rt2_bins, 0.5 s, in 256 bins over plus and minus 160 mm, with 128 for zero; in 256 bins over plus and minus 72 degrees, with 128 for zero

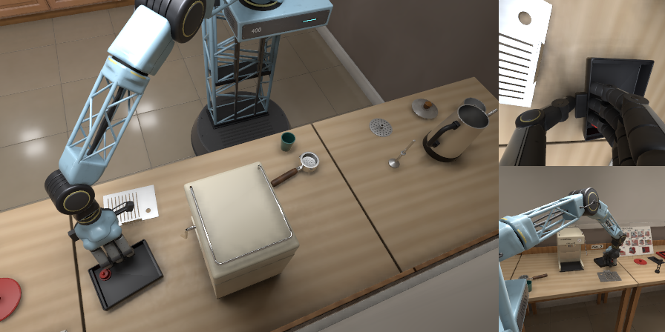R 675 -668 30, 24 5 -97, 95 20 24, 20, tips 0 -22 176, 30 20 178, 0 20 178, -30 21 178. Base. Camera 1026 -452 958, -45 23 -86, 35 93 6

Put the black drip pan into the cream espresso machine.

0 110 135 143 128 128 126 249 128 129 127 128 125 128 128 126 128 128 126 128 128 128 128
